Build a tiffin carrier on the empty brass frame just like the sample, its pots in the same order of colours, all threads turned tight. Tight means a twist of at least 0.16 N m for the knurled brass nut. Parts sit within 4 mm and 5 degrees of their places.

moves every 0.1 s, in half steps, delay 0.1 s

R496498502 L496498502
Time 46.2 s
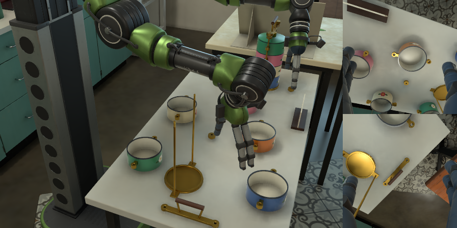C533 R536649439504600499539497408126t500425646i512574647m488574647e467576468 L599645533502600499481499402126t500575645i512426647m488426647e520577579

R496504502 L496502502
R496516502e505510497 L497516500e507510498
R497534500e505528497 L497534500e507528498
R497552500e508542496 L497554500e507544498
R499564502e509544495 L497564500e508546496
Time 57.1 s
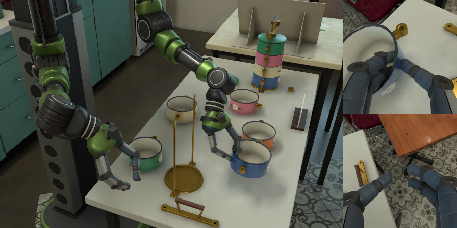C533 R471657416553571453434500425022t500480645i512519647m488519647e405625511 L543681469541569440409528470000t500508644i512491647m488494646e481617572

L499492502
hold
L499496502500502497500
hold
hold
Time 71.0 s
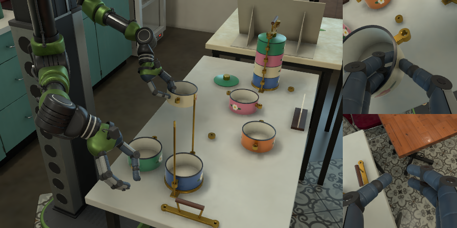C533 R471657417553571453434500425022t500480645i512519647m488519647e405625511 L494680559562568461428529436000t500506644i512489646m488493646e403604633

L489448446501502498500
L485428425
L482412410500502497500
L481400401500502497500
L480394398498502499500
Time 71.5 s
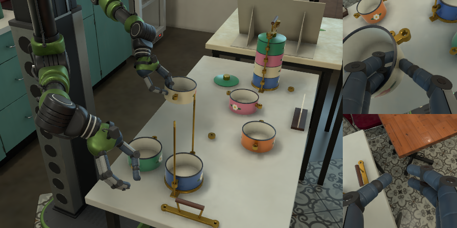C533 R471657417553571453434500425022t500480645i512519647m488519647e405625511 L492667545562568461428530438000t500506644i512489646m488493646e423607650

L482392400498504499500
L485390399
L491390401500504497500
L495390402501504496500
L500394399
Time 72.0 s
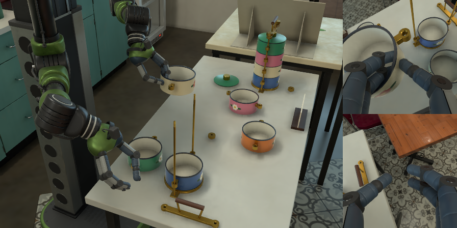C533 R471657417553571453434500425022t500480645i512519647m488519647e405625511 L489644524562567459427530439000t500506644i512489646m488493646e444617641

L504396397502504497500
L511404392502506497500
L515412387502508497500
L516430378500508497500
L516446373500508497500
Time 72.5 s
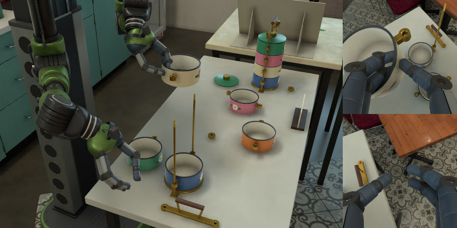C533 R472657417553571453434500425022t500480645i512519647m488519647e405625511 L491624501561566457425532442000t500506644i512489646m488493646e453625611

L511474372501508496500
L508500377501508496500
L501526392501508496500t500482491
L496544411
L494552439500506497500
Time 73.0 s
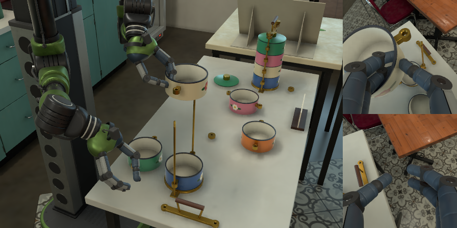C533 R472657416553571453434500425022t500480645i512519647m488519647e405625511 L493622474560565455423534447000t500506644i512489646m488493646e459624584

L493552464
L494540485
L497528498
hold
Lt500482491i500520490
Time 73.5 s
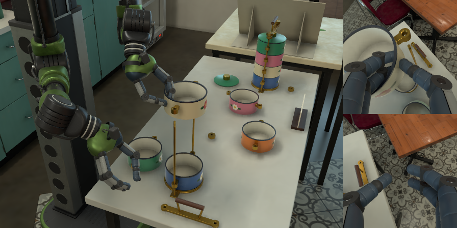C533 R471657416553571453434500425022t500480645i512519647m488519647e404625511 L493631467560565453422535448000t500506644i512489646m488493646e459623581

hold
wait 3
L498498506
hold
hold
hold
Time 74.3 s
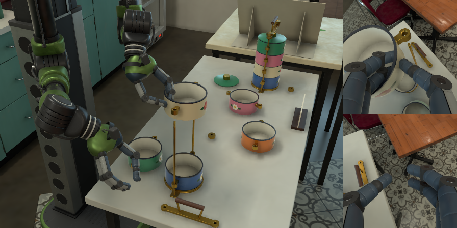C533 R471657416553571453434500425022t500480645i512519647m488519647e405625511 L493632468560565453422535448000t500506644i512489646m488493646e459623581

L498504503
L498512503
L498522503501500498500
L499532502
L499542502
L500552503
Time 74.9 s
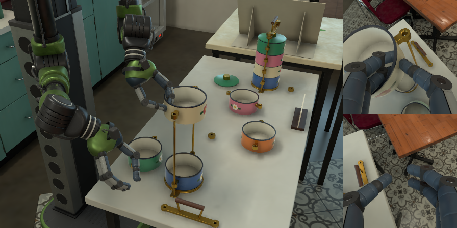C533 R471657416553571453434500425022t500480645i512519647m488519647e405625511 L492636468560565453422535448000t500506644i512489646m488493646e459624582

L499572504
L499596504t500483492
L499616504
L498626503
L498630503
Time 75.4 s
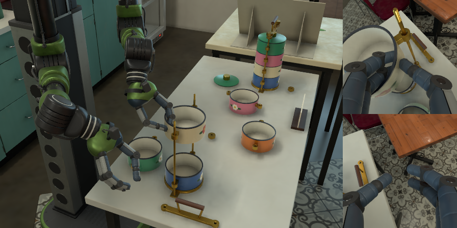C533 R471657416553571453434500425022t500480645i512519647m488519647e405625511 L493655468560565454422535448000t500506645i512489646m488493646e458625586

L499630504
L499618504
L499600504
L498568503
L498542503t500487494i500516492m500512494
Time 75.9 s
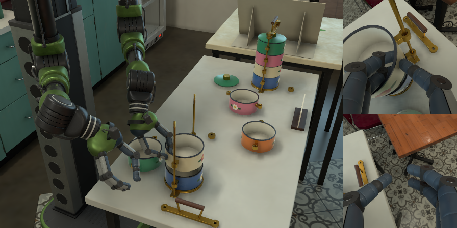C533 R471657416553571453434500425022t500480645i512519647m488519647e405625511 L493680468560565454422535448000t500506645i512489646m488493646e458625587

L498518503t500496498i500506498m500504498
Lt500501500i500499500m500499500
Lt500502500i500498500m500498500
Lt500503500i500497500m500497500
Lt500504500i500496500m500496500
Lt500511500i500492500m500491500
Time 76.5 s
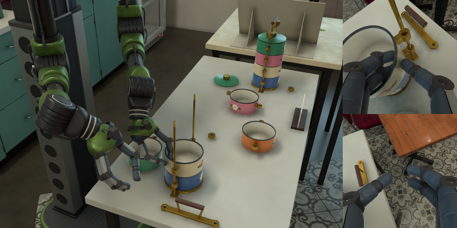C533 R471657416553571453434500425022t500480645i512519647m488519647e405625511 L492684468560565453422535448005t500510645i512486646m488490646e458624586

Li500494500
Li500498500
hold
Li500501500m500499501
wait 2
L499492502
L500482503
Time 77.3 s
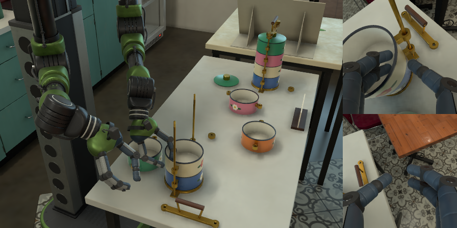C533 R471657416553571453434500425022t500480645i512519647m488519647e405625511 L492684468560565453422536448022t500520645i512481646m488481647e458624586

L501468506
L500454513497498500500
L501440531496496499500
L502432552491492498500
L510430581487488497500
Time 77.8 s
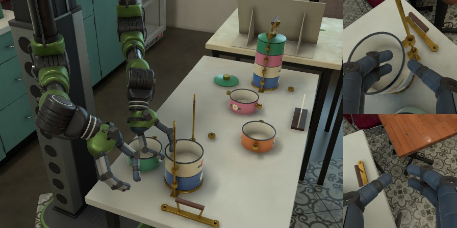C533 R471657416553571453434500425022t500480645i512519647m488519647e405625511 L493676470561564453423535447022t500520645i512481646m488481647e458625589

L516434606484484498500
L528442626478478498500
L540448638476474499500
L556458640474470497500
L568468637473468499500
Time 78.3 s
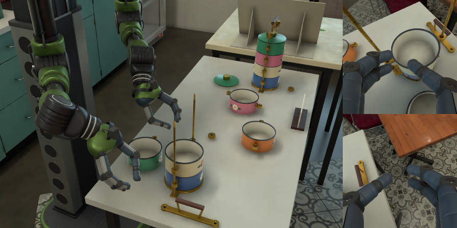C533 R471657417553571453434500425022t500480645i512519647m488519647e405625511 L498663494567558454431527433022t500520645i512481646m488481647e453625612

L581482630473464499500
L595494622474462500500
L605506615479462501500
L612518610482462504500
L616530606488462506500
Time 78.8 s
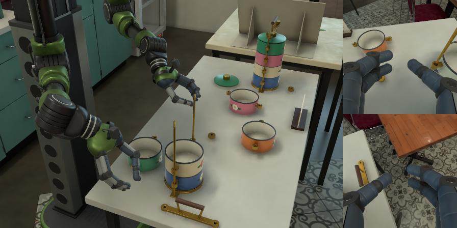C533 R471657417553571453434500425022t500480645i512519647m488519647e405625511 L517660520577551462450513414022t500520645i512481646m488481647e441621630

L618538602492462507500
L616546601498462509500
L616550601503464510500
L614556602508464509500
L611558602514464508500
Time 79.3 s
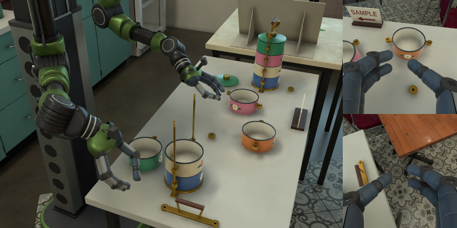C533 R471657417553571453434500425022t500480645i512519647m488519647e405625511 L541669541581555481473507404022t500520645i512481646m488481647e432621621

L608560599520462510500
L606558595523462510500
L597552584524464508500
L584546571522468507500
L562534551519476505500
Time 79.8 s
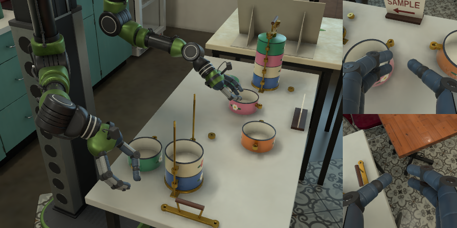C533 R472657417553571453434500425022t500480645i512519647m488519647e405625511 L562681561579561510497519402022t500520645i512481646m488481647e441625609

L543522536515484504500
L522510520509490502500
hold
hold
L500500500
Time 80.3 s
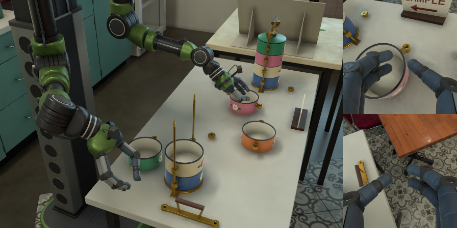C533 R472657417553571453434500425022t500480645i512519647m488519647e405625511 L570685568576561522506527404022t500520645i512481646m488481647e449626605

hold
hold
L500506500
L500516500
L498534499
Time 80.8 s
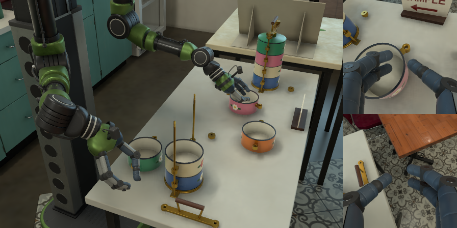C533 R472657417553571453434500425022t500480645i512519647m488519647e405625511 L570686568576561522507527404022t500520645i512481646m488481647e449626605

L498550499
L498558499
L497558500
L497544500
L497528500
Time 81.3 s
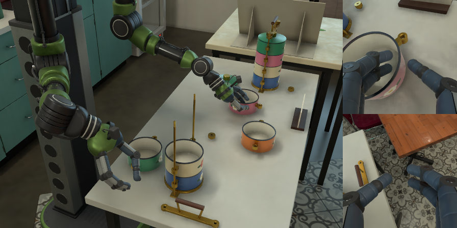C533 R472657417553571453434500425022t500480645i512519647m488519647e405625511 L570696567576561522507527404022t500520645i512481646m488481647e452626604

L497514500
hold
hold
Lt500497500i500504500m500505499
Lt500496501m500506500
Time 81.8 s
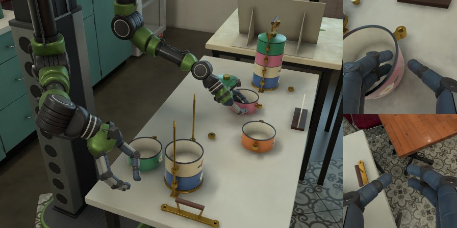C533 R472657417553571453434500425022t500480645i512519647m488519647e405625511 L570699567576561522507527404022t500520645i512481646m488481647e453626603

Li500505500
Lt500496500i500505500m500505500
Lt500494500i500505500m500505500
Li500505500m500503500
Lt500495500i500505500m500499500
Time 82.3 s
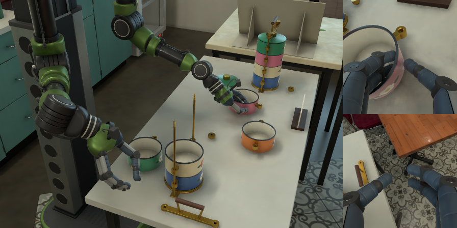C533 R472657417553571453434500425022t500480645i512519647m488519647e405625511 L570699567576561522506527404008t500513646i512488647m488489647e453626603

Lt500495500i500501500
Lt500495500
Lt500496499i500504499m500504499
Lt500489494i500512495m500511496
Lt500482489i500519492m500517493
Lt500480487i500520490m500515493
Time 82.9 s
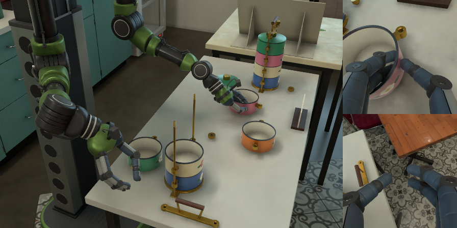C533 R472657417553571453434500425022t500480645i512519647m488519647e405625511 L570699567576561522506527404001t500508645i512490647m488491646e453626603

L499492502t500480488i500521490m500513494
L499482502
L499462502
L499442502
L500422500
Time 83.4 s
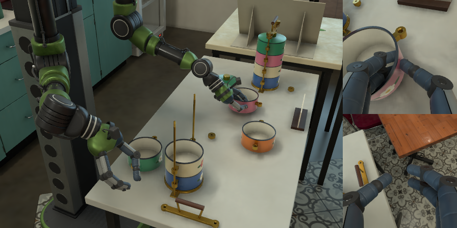C533 R472657417553571453434500425022t500480645i512519647m488519647e405625511 L570696567576561522506527404000t500507644i512491647m488493645e452626603

L500414500
L499426502
L499444502
L499468502
L499484502
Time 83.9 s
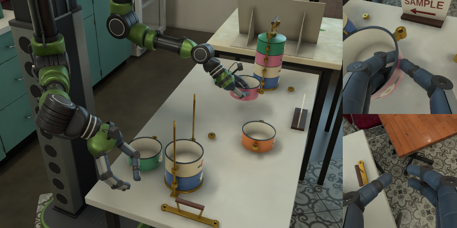C533 R472657417553571453434500425022t500480645i512519647m488519647e405625511 L570681567576561522506527404000t500507644i512491647m488493645e449626605

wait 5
L498498499
hold
hold
Lt500481489i500521489m500511495
hold
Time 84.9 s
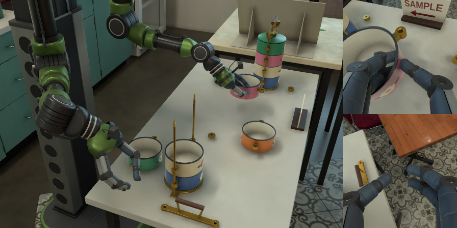C533 R472657417553571453434500425022t500480645i512519647m488519647e405625511 L570680567576561522507527404000t500507644i512491647m488493645e448626605

hold
L493492492502504501500
L486484482502506501500
L474470465500510500500
L461458449501514498500
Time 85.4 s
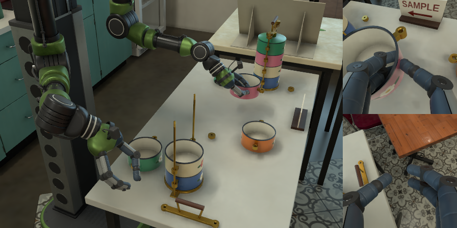C533 R472657417553571453434500425022t500480645i512519647m488519647e405625511 L569679565576561521504527404000t500507644i512491646m488493645e448626605

L447444431501520498500
L437434415501526498500
L429430406500528500500
L424428402500530500500
L421426403500532500500
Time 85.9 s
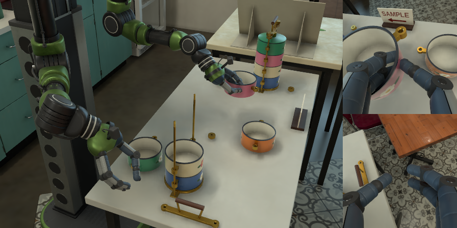C533 R472657417553571453434500425022t500480645i512519647m488519647e405625511 L557667548579561508489527404000t500507644i512491646m488493645e444625609

L418424403500532500500
L416422406500532500500
L416420409500532500500
L418418410501534498500t500481490i500522489
L419414412500534500500
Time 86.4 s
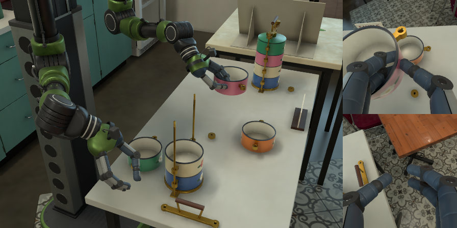C533 R472657417553571453434500425022t500480645i512519647m488519647e405625511 L540651528579561490468527409000t500507644i512491646m488493645e445625613

L420412414500534500500
L418412416500534500500
L418412416500536500500
L417414415500538500500
L417418412501540498500
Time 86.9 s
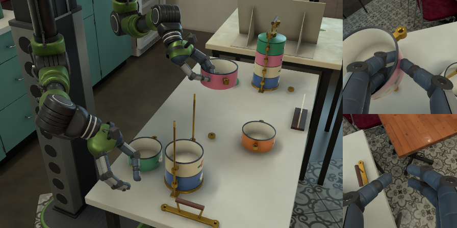C533 R472657417553571453434500425022t500480645i512519647m488519647e405625511 L524633509574560471447528420000t500507644i512491646m488493645e451625610

L416424409503542500500
L414438405503544500500
L414454402502544501500
L414480399500544500500
L418502400500542500500
